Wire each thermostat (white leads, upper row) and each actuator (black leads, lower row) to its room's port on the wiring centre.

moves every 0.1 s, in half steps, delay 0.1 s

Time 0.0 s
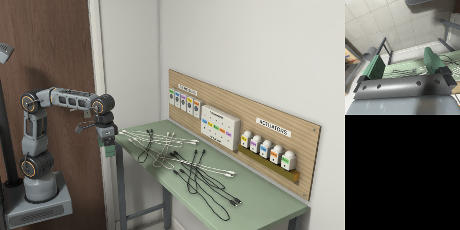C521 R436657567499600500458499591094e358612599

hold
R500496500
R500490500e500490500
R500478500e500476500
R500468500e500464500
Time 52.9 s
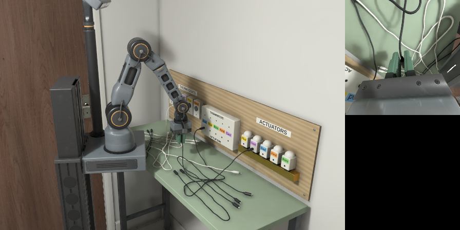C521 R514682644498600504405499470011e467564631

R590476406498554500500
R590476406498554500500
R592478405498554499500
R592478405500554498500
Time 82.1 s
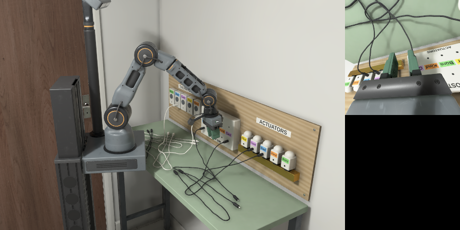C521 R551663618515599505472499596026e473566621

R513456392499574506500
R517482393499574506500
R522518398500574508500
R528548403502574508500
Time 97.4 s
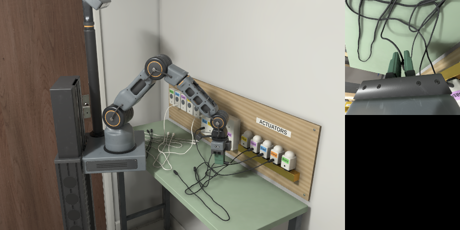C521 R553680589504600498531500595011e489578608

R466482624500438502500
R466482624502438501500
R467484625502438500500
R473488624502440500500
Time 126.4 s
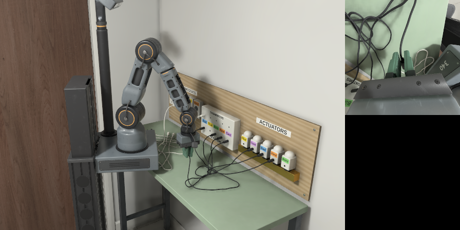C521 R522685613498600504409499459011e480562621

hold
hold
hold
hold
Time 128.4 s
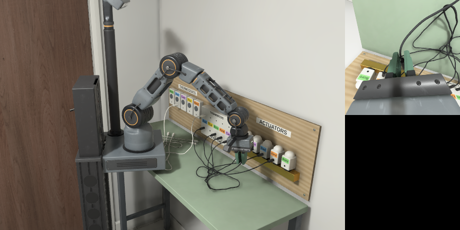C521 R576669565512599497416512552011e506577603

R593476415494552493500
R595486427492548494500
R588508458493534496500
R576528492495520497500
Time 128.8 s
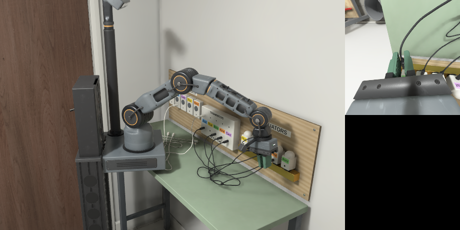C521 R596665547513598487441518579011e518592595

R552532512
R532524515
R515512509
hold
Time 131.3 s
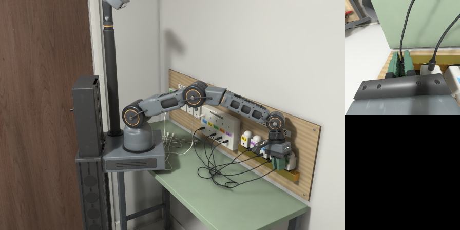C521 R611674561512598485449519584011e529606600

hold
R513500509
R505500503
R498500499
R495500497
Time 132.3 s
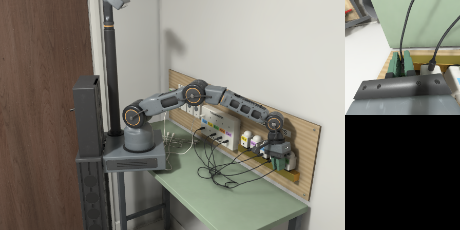C521 R611675561514598485449520583011e528604600

R495500497500500502515
hold
hold
hold
R500498502
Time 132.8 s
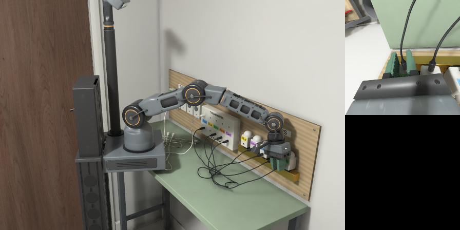C521 R610675561513598485449520584024e528604600

R501500504
hold
R500500500
hold
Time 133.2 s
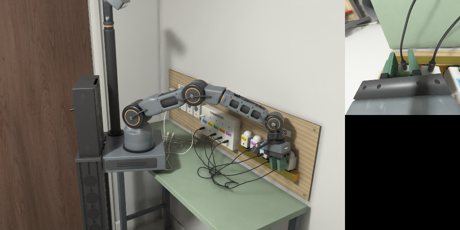C521 R610674561513598485449520584026e528604600

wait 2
R488482493
R473464484
R450448471
R428442466
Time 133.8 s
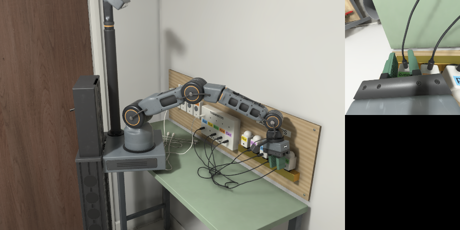C521 R607670559513598485449520584026e524597599

R409434475502504501500
R398430494503510503500
R392434520505514503500
R393440541505516505500
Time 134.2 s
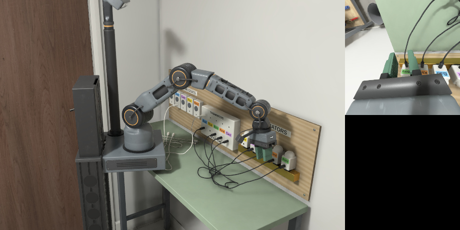C521 R590658555512598486451518585026e513583600

R399454566508518506500
R408470586510522506500
R416484601510524506500
R422490610510524506500
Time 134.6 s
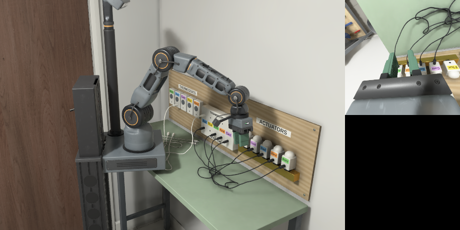C521 R569648567508599489463513592026e495568610

R427496615512522505500
R432500616512524505500
R432500618512524505500
R435500619514524505500
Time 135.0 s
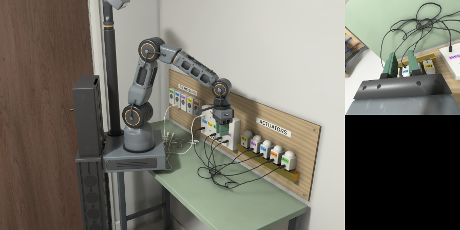C521 R554647590504600495478506597026e480561620

R439500620513524503500
R441500622511524503500
R444500623511522503500
R446498624513522501500
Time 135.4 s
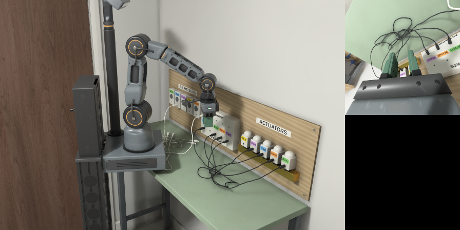C521 R540647615501600502495498600026e465559627

R451498627513522501500
R453500629513522501500
R455502628513522501500
R457504628512522499500
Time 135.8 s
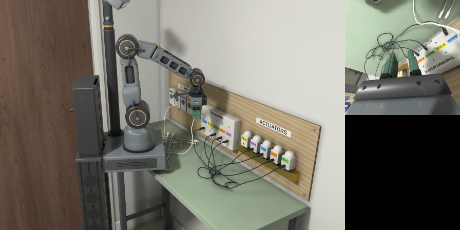C521 R530647640502600508511492599026e454559626

R463516626512522499500
R471534626512522499500
R482556620512520499500
R494576609510516500500
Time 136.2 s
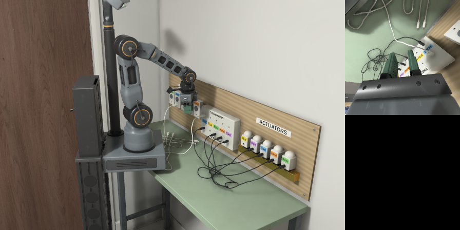C521 R522650665505599515526485595026e455559623

R506592593508512500500
R516604581508510500500
R521610569506510499500
R525612560506508499500
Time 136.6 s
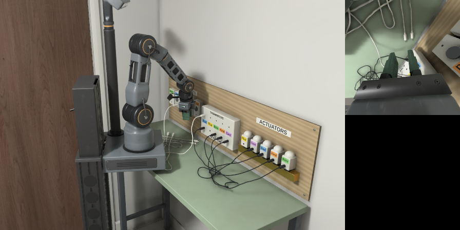C521 R523668685507598519535480591026e473560636

R525600552504506499500
R521584542504504499500
R514558532503504497500
R509538520
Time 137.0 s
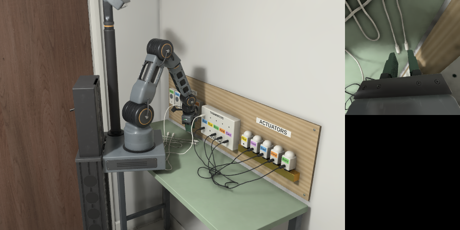C521 R527689695508597521540478589026e490568653

R505518511
hold
hold
hold
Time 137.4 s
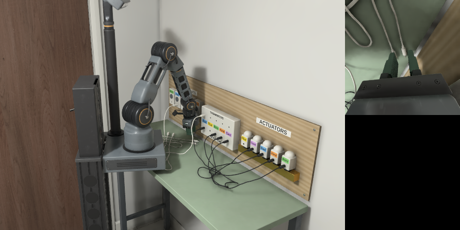C521 R528694697510597522540476588026e493571657

hold
R503518503500498500495
R506538507500496500500
R509552512
R507554513500498500500
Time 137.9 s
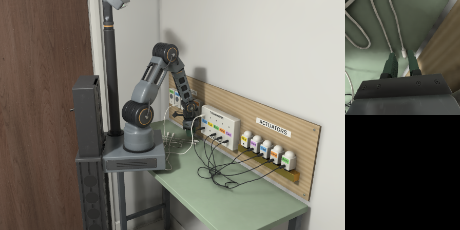C521 R529697698509597522539476589026e496574659

R504544509500498500500
R503530505
R503514503
hold
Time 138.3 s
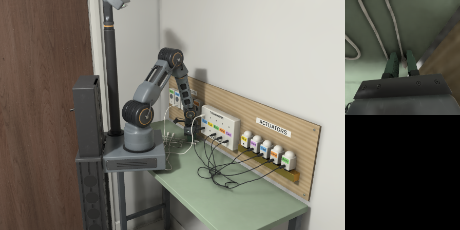C521 R530707700509597521538477590021e501580665

hold
hold
hold
hold
hold
R500502500500500500479
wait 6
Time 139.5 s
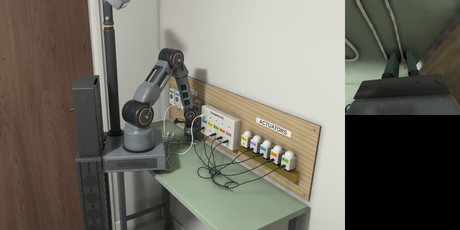C521 R530707700509597522538477590021e502581665

hold
hold
hold
R498488499
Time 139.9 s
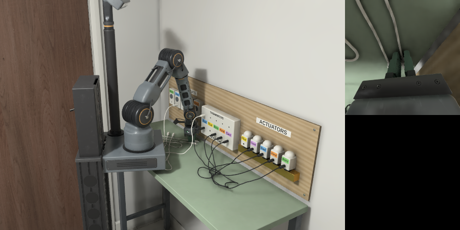C521 R530707700509597521538477590012e502581665

R497466495
R488440484498498500500
R475416473496492501500
R454408464492484502500
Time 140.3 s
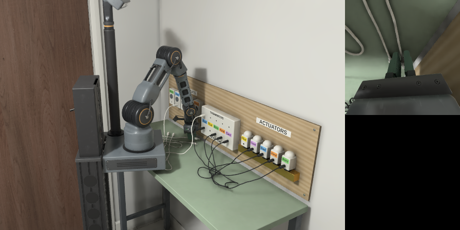C521 R529701699509597521537477590011e498576662

R432408457486476503500
R425410446483466504500
R431410430480458503500
R460414413480452501500
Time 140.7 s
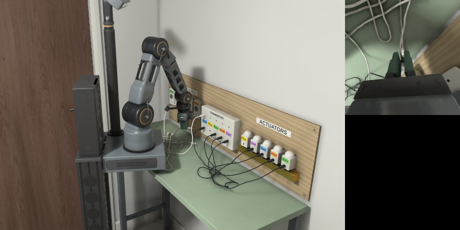C521 R517681690504599515522485596011e481563646

R494418401482446500500
R525426393486446501500
R547436390488450501500
R564448392492454500500
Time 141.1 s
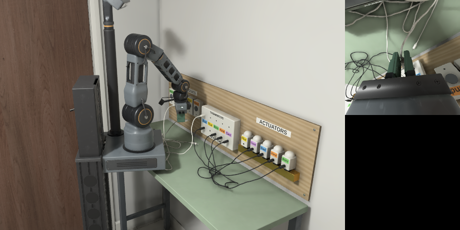C521 R515663668500600504482496598011e462559626

R575460395494460499500
R587474400494466501500
R595488409496470501500
R595506435498476500500
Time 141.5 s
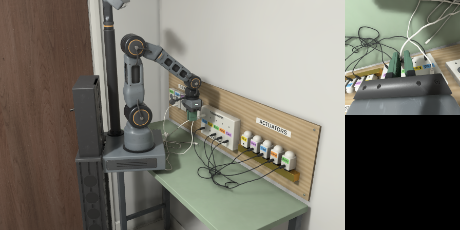C521 R531655647499600500456499590011e465559628

R586526473498486500500
R568536500498492500500
R546532511
R525520510
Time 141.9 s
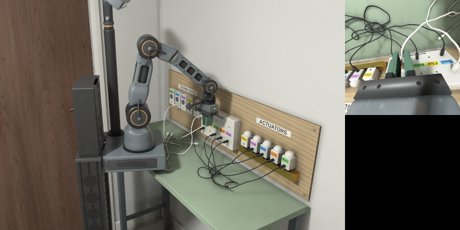C521 R546659642498600499449500586011e479560630

hold
hold
hold
hold
hold
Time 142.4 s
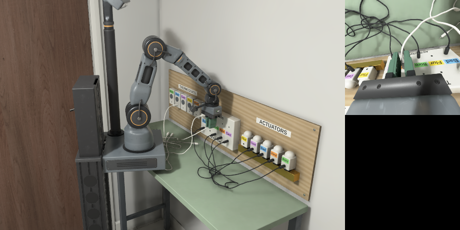C521 R549662643498600499448500585011e483561631

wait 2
R515500511
R528500520
R530502520
R524500515
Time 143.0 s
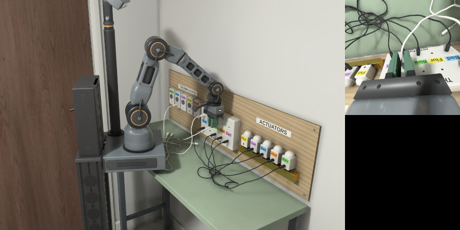C521 R553662646498600499448500585011e485562632

R517498510501500498500
R514500507
R509500504
hold
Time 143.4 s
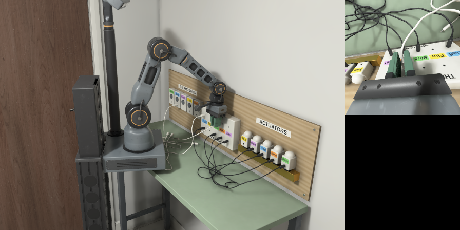C521 R556662647498600500448500585011e489563633

hold
R512498507
R519498512
R522498513
R524500513
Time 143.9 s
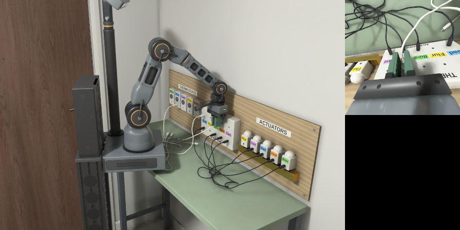C521 R557662648498600499448499585011e490564633

R524500513
hold
hold
R505498503
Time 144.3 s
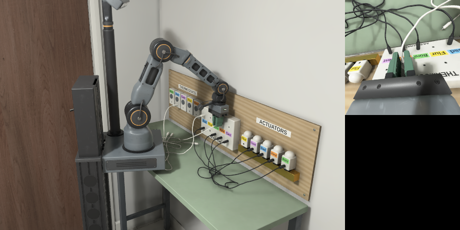C521 R558662649497600499448499585011e492565634

R497498497
R495498497
R495498497
hold
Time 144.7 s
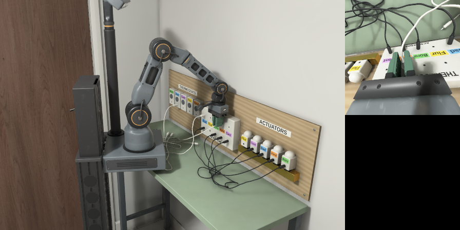C521 R558662649499600500448500585011e490564633

hold
R495498497500500500515
hold
hold
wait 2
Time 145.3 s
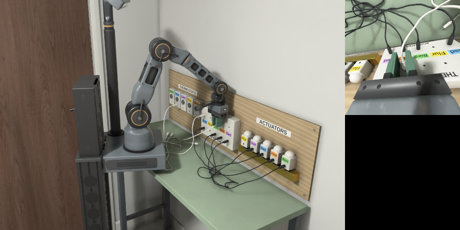C521 R557662648499600500448500585021e490564633

hold
hold
hold
R488482495
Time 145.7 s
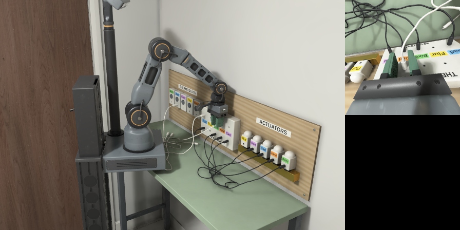C521 R557662648499600500448500585026e490564633

R474464486
R452450471
R432450465500504500500
R418466493500518500500
